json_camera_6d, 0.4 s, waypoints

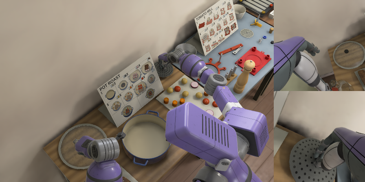R 163 -149 1842, 1 59 81, -54 -68 50, 3, tips 15 39 124, 24 54 125, 6 58 125, -10 42 57. L -170 236 1101, 1 58 81, 81 47 -35, 96, tips 15 12 123, 23 -106 124, 6 -106 125, -10 -40 67. Base. Camera 2196, -1 -58 -81
{"right": {"position": [0.163, -0.149, 1.842], "rotation": [-0.843, 0.442, -0.307, -0.538, -0.678, 0.501], "gripper": 0.003, "thumb": [0.015, 0.039, 0.124], "index": [0.024, 0.054, 0.125], "middle": [0.006, 0.058, 0.125], "ring": [-0.010, 0.042, 0.057]}, "left": {"position": [-0.170, 0.236, 1.101], "rotation": [0.587, -0.661, 0.468, 0.809, 0.471, -0.351], "gripper": 0.096, "thumb": [0.015, 0.012, 0.123], "index": [0.023, -0.106, 0.124], "middle": [0.006, -0.106, 0.125], "ring": [-0.010, -0.040, 0.067]}, "base": [0.000, 0.000, 0.000]}

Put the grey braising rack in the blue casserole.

{"right": {"position": [0.163, -0.177, 1.802], "rotation": [-0.843, 0.442, -0.307, -0.538, -0.678, 0.500], "gripper": 0.000, "thumb": [0.016, 0.047, 0.121], "index": [0.023, 0.050, 0.123], "middle": [0.006, 0.053, 0.123], "ring": [-0.010, 0.043, 0.056]}, "left": {"position": [-0.170, 0.236, 1.101], "rotation": [0.587, -0.660, 0.468, 0.809, 0.471, -0.351], "gripper": 0.096, "thumb": [0.015, 0.012, 0.123], "index": [0.023, -0.106, 0.124], "middle": [0.005, -0.106, 0.125], "ring": [-0.010, -0.040, 0.066]}, "base": [0.000, 0.000, 0.000]}
